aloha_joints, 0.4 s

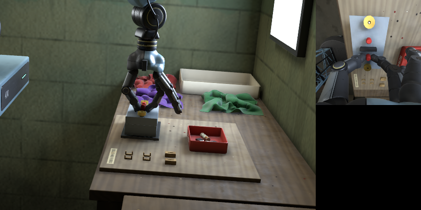R joints -44 31 -11 121 11 29 31, 510 316 905, 1 0 -100, 99 -10 1, 10, tips 0 -19 176, 30 108 169, 0 15 178, -30 109 169. Torso joints 517. Camera 444 -1261 1326, 7 96 -26, 100 -5 7
[-0.773, 0.536, -0.189, 2.114, 0.198, 0.500, 0.540, 0.07, 0.000, -0.019, 0.176, 0.030, 0.108, 0.169, 0.000, 0.015, 0.178, -0.030, 0.109, 0.169, 0.517]

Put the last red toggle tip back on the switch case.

[-0.772, 0.538, -0.189, 2.114, 0.198, 0.499, 0.540, 0.08, 0.000, -0.020, 0.176, 0.030, 0.109, 0.169, 0.000, 0.016, 0.178, -0.030, 0.110, 0.168, 0.517]
